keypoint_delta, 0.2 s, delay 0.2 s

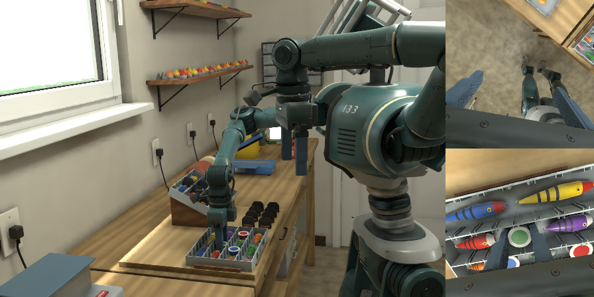R -29 564 1242, 0 100 0, 28 0 96, 31. L 130 227 875, 0 100 0, -8 0 100, 110. Base. Camera 603, -1 22 98, 100 5 0

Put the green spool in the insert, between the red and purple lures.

R500500500495500486503500515 L500500500 B500500500
